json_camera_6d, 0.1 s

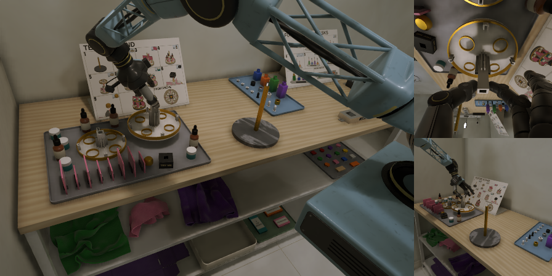R -196 -136 1030, 35 56 75, -46 -59 66, 17, tips 0 -21 175, 30 95 176, 0 19 177, -30 95 176. Camera 684, 10 -80 -60
{"arm": {"position": [-0.196, -0.136, 1.030], "rotation": [-0.814, 0.579, -0.050, -0.462, -0.591, 0.661], "gripper": 0.017, "thumb": [0.000, -0.021, 0.175], "index": [0.030, 0.095, 0.176], "middle": [0.000, 0.019, 0.177], "ring": [-0.030, 0.095, 0.176]}}

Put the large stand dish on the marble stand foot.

{"arm": {"position": [-0.163, -0.178, 1.004], "rotation": [-0.845, 0.535, 0.003, -0.382, -0.608, 0.696], "gripper": 0.002, "thumb": [0.000, 0.006, 0.161], "index": [0.030, 0.095, 0.176], "middle": [0.000, -0.023, 0.152], "ring": [-0.030, 0.095, 0.176]}}
